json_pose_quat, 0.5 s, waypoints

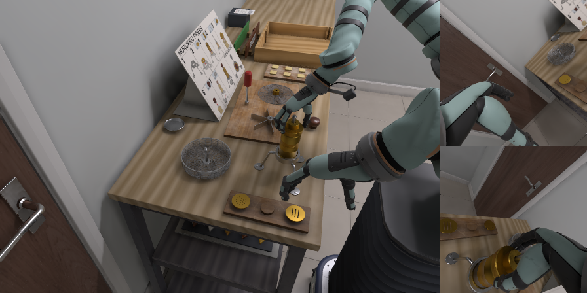R 439 -80 186, -1 0 -100, 85 52 -1, 53, tips 12 6 105, 18 71 106, 3 72 105. L 381 260 319, 0 0 -100, -100 0 0, 81, tips 13 10 103, 18 -89 104, 3 -90 105. Base. Camera 440 589 709, 22 -70 -68, -96 -28 -2
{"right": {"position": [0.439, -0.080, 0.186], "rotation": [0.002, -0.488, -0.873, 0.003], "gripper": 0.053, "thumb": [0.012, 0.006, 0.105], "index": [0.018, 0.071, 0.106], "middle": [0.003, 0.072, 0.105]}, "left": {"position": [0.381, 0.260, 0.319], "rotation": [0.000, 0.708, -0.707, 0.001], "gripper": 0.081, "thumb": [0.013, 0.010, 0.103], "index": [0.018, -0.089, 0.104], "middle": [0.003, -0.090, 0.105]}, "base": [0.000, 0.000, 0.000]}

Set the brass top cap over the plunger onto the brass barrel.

{"right": {"position": [0.443, -0.081, 0.185], "rotation": [0.001, -0.857, -0.515, 0.002], "gripper": 0.038, "thumb": [0.013, 0.024, 0.103], "index": [0.017, 0.061, 0.104], "middle": [0.004, 0.065, 0.104]}, "left": {"position": [0.381, 0.261, 0.319]}}
